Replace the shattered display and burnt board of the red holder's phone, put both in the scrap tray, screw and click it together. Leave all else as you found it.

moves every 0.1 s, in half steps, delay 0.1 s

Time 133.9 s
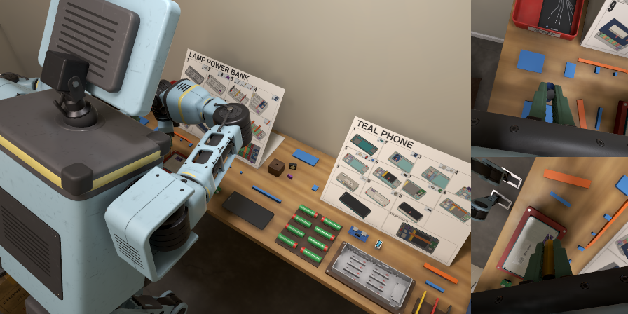C548 R437748489501600499493501600013e494679439 L401752525525591534581500441010e311698502

R490500487500610500500e502502498
R490500487500610500500e502502498
R490500485498610502500e502504498
R490500487498610502500e502504498
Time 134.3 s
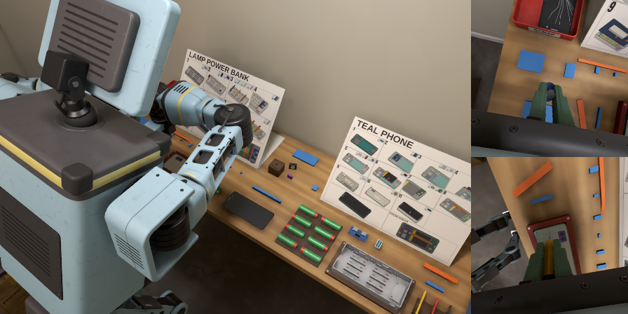C548 R435748486501600500575500566013e495679439 L401752525525591534581500441010e311698502

R490502487498610500500e500504500
R490502487498610500500e500506500
R489500489498610500500e500506498
R491500489498614500500e500506498
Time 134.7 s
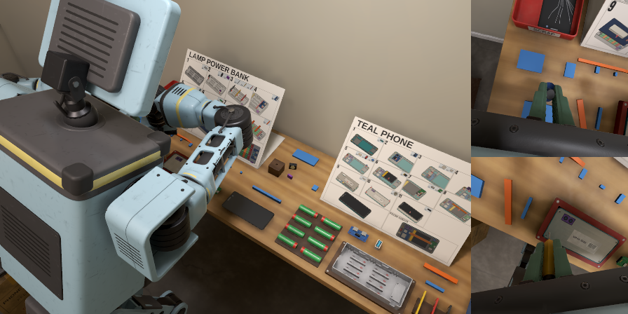C548 R433748484501600499600499501013e495680439 L401752525525591534581500441010e311698502

R493502489500614500500e500508498
R495502491500616500500e502508498
R495502495498616500500e500508500
R496504498498614500500
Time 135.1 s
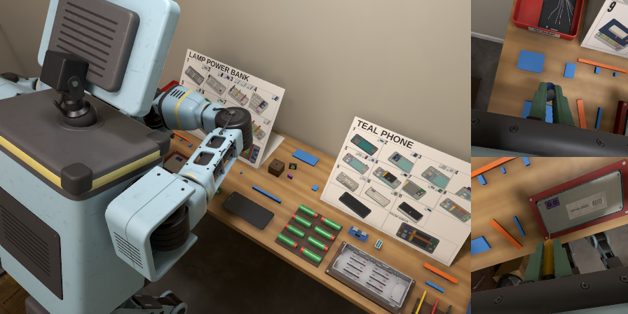C548 R432748481501600500566499425013e495681439 L401752525525590534581500441010e311698502

R498502498500592500500
R500500498500548500500
R500500500500516500500
hold
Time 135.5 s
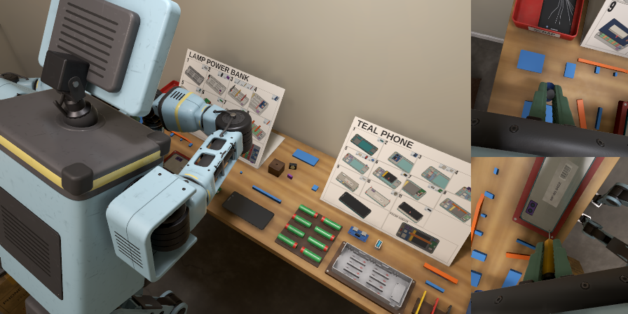C548 R431748481501600499508499400013e495684439 L401752525525591534581500441010e311698502

hold
R500508500
R500514500
R498514500
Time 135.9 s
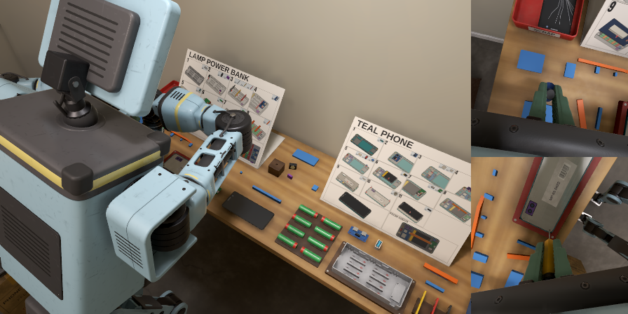C548 R431750481501600499508499400013e494684439 L401752525525591534581500441010e311698502

R498510500
R500506500
R500506500500492500500
R500508500500452500500e500494500
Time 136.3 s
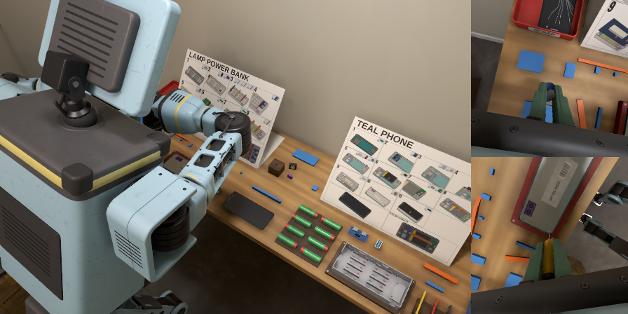C548 R431751481501600499509499400013e494685439 L401752525525590534581500441010e311698502

R500508498502410500500e502490500
R500508498502390500500e502492500
R500508500500384500500e500494500
R500508500500382500500e500496502
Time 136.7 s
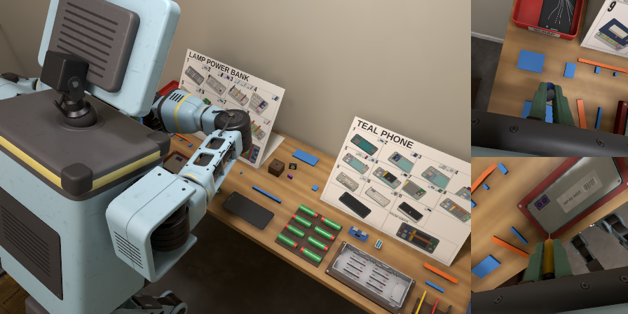C548 R431751481501600500558500419013e494683439 L401752525525591534581500441010e311698502

R502508498500384500500e500496500
R502508498500384500500e500496500
R502508500500384500500e500496500
R502508500500384500500e500498502
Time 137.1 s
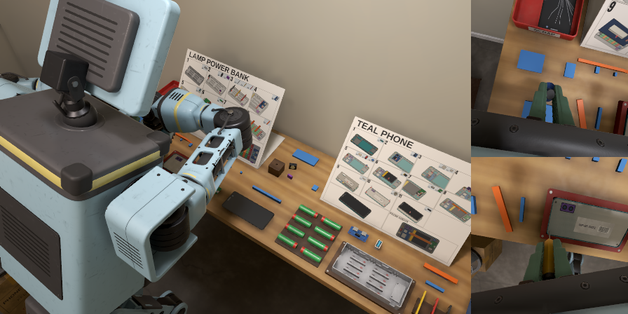C548 R431751481500600500600500502013e494681439 L401752525525590534581500442010e311698502

R502508498502384500500e500496502
R502508498502382498500
R502508500500382498500
R502508500500384498500
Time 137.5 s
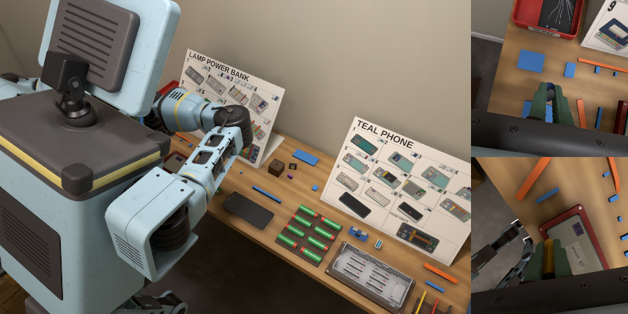C548 R431751481500600500572500570013e494680439 L401752525525591534581500441010e311698502

R502508500500384500500e498496502
R502508500502384500500e498492502
R502508500502384498500e498496502
R502508500502382498500e498500502
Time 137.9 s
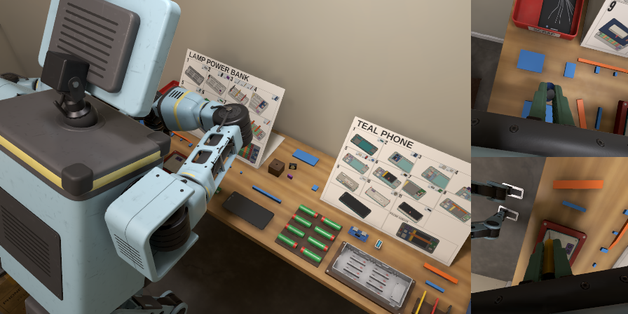C548 R431751481500600499495501600013e494679439 L401752525525590534581500441010e311698502

R502508500502382498500e498500500
R502508500502382500500e498498500
R502508502502384500500e498500502
R500508502502384498500e498502502
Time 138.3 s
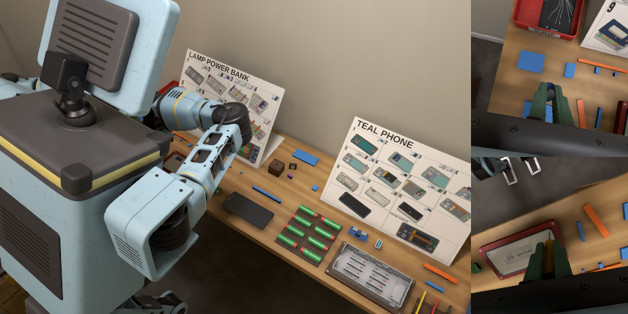C548 R431751481500600500421500561013e494678439 L401752525525590535581500442010e311697502

R500508500502392498500e498500502
R500508500502430500500
R502508500500474500500
hold
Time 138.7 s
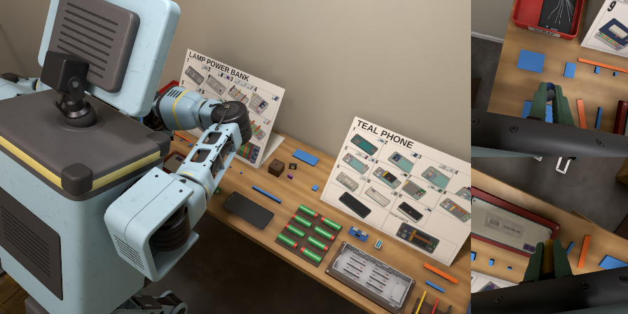C548 R431751481501600500400501493013e493677440 L401752525525591534581500441010e311698502

hold
R500502500
R500496500500508500500
R502494500500548500500
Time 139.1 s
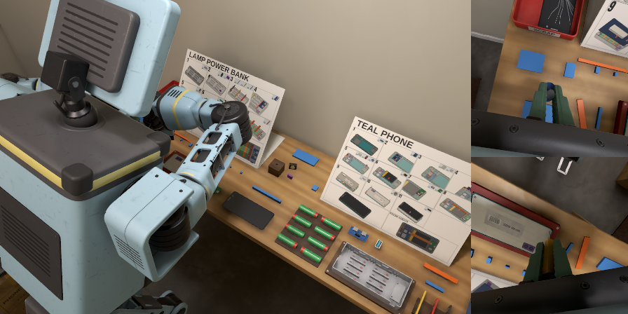C548 R431751481501600500400501494013e493677440 L401752525525591534581500441010e311698502

R502496500500590500500
R500500500498610500500e500500500
R500500500498614500500
R500500500498614500500
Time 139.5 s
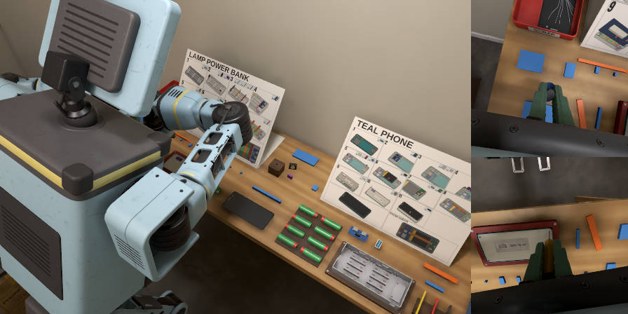C548 R431750481501600500416501555013e494677440 L401752525525591534581500441010e311698502

R500500500498616500500e502500498
R502500498500616500500
R500500498500616500500
R500500498498614500500e500504498
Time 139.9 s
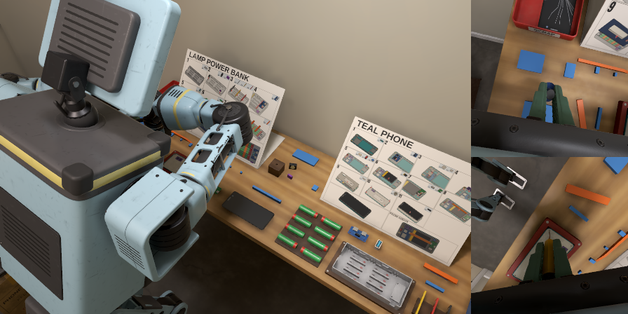C548 R431750481501600500487500599013e494678440 L401752525525590534581500441010e311698502

R500500500498614500500
R498500500498614502500e500500500
R498502500498616502500
R500500500500614500500
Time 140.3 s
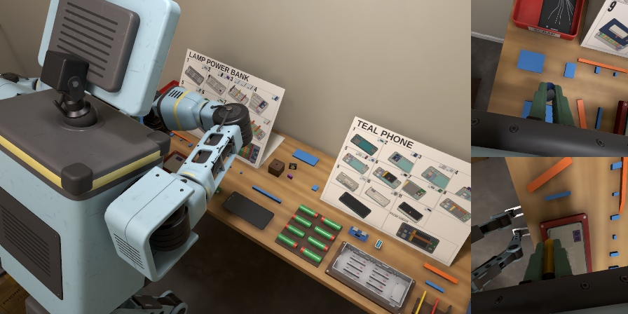C548 R431750481500600499566500575013e494679439 L401752525525591534581500441010e311698502

R500500500500616500500e502504498
R500500500498616500500
R500500500498616500500
R498500500498614500500e500504500
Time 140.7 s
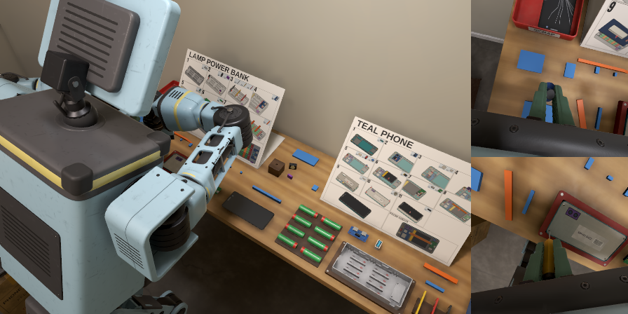C548 R431750481501600499600499499013e494680439 L401752525525590534581500441010e311698502

R500500500500614500500
R500500500500616500500
R500500500500616502500e500506498
R500500502498614502500
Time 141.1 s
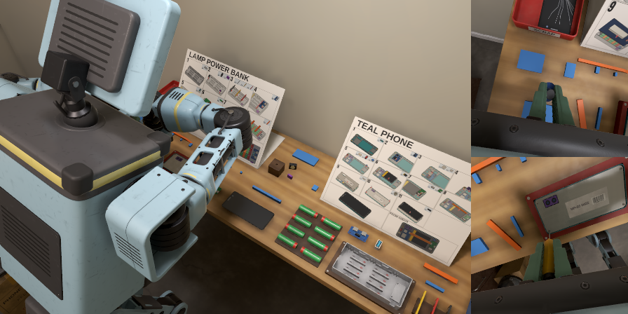C548 R431750481501600500557499418013e494682439 L401752525525590534581500442010e311698502

R500500502498608500500
R498506500500568500500
R500508500500518500500
R500506498500458500500e500494502
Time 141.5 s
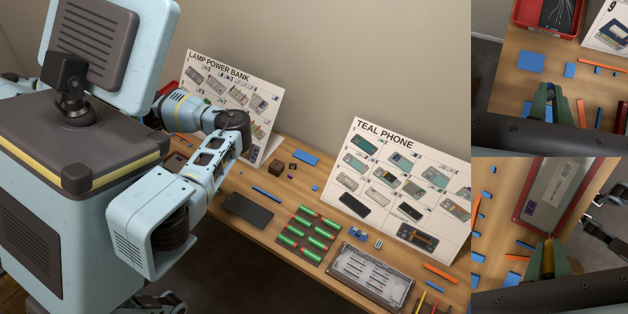C548 R431751481501600500509500400013e494683439 L401752525525591534581500441010e311698502

R500504498502410500500
R500504498502388500500
R500504498500382500500e498492502
R500504498500382498500
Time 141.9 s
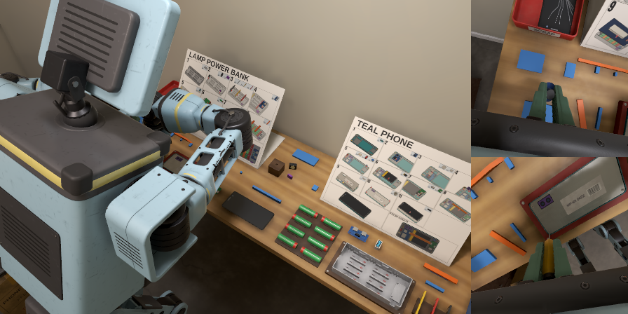C548 R431751481500600500567500425013e495682439 L401752525525591534581500441010e311698502

R500504498500382498500
R500504498500384498500e498494502
R502504498500384500500
R502504498500382500500
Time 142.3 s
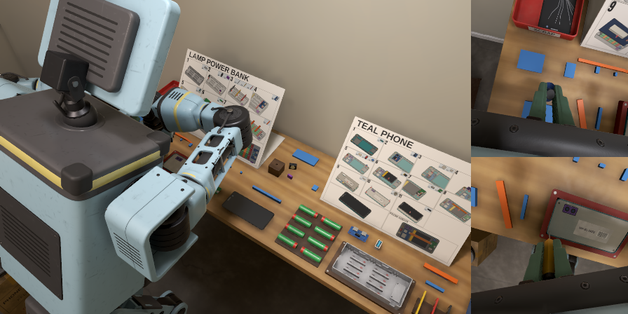C548 R431751481501600500600499502013e494680439 L401752525525591534581500441010e311698502

R502504498500382498500e498494502
R500504500500382498500
R502504500500382498500
R502504500500382498500e498494502
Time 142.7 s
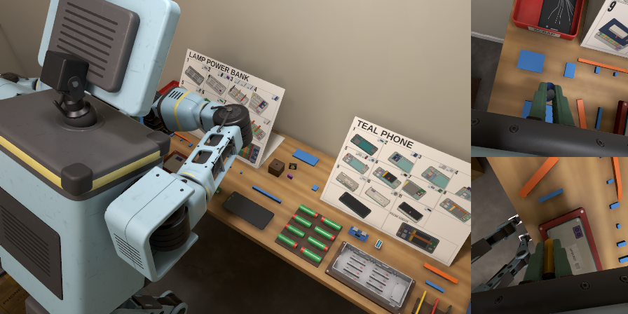C548 R431751481500600500564500577013e494679439 L401752525525591534581500441010e311698502

R502504500502382500500
R502504500502382498500
R502504500502384498500e498494502
R502504500500382498500
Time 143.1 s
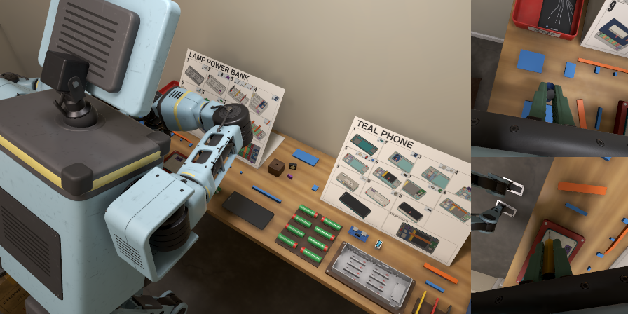C548 R431751481500600500474500597013e494678439 L401752525525591534581500441010e311698502

R500504500500382498500
R500504500502384498500e498496502
R500504500502382500500
R500504500502382500500
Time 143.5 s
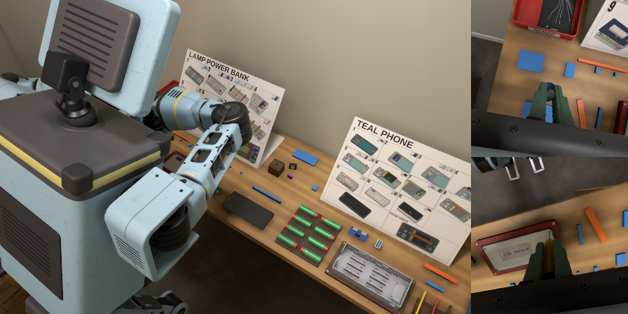C548 R431751481501600500410501544013e494677440 L401752525525591534581500441010e311698502

R500504500502390500500e498496500
R500504500500430500500
R500504500500472500500
R500504500
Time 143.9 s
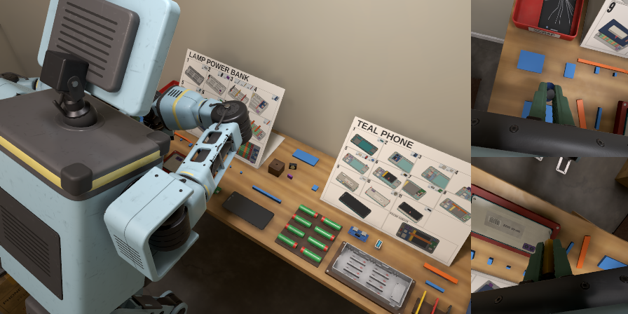C548 R431751481501600499400500493013e493677440 L401752525525590534581500441010e311697502

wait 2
R500500500
R500496500500508500500
R500494500500546500500
R500496500498590500500
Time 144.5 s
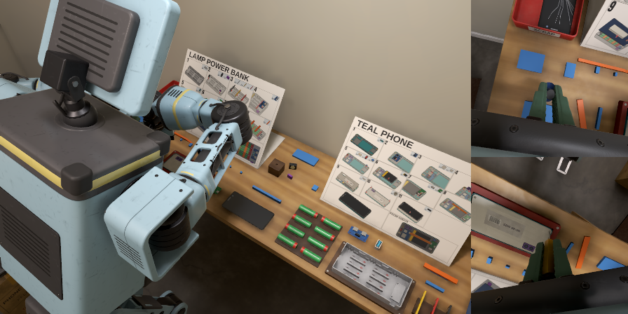C548 R431751481500600500400500494013e493677440 L401752525525591534581500441010e311698502

R500500500498610500500e500498500
R500500500498614500500
R500500500500614500500
R500500500500614500500e502500500
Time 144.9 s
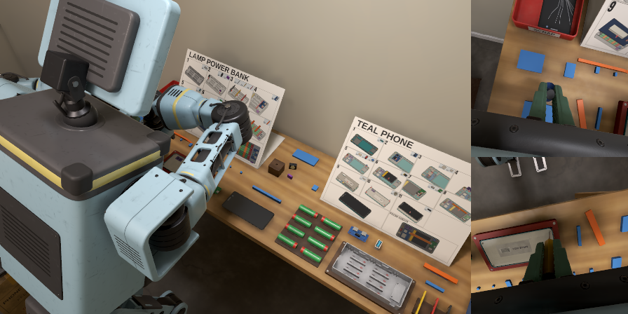C548 R431750481501600499430501571013e494677440 L401752525525591534581500441010e311698502

R500500498498616500500
R500500498498616500500
R500498500498614500500e500500498
R500500500498614500500
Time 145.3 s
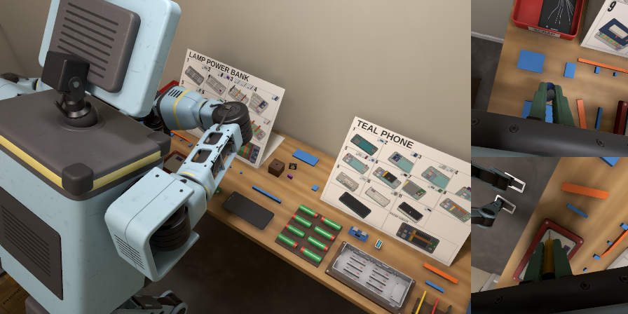C548 R431750481501600500508500600013e494678440 L401752525525590534581500441010e311698502

R500500500500616500500
R500502498500616502500e502502500
R500500500500614502500
R500500500498614500500
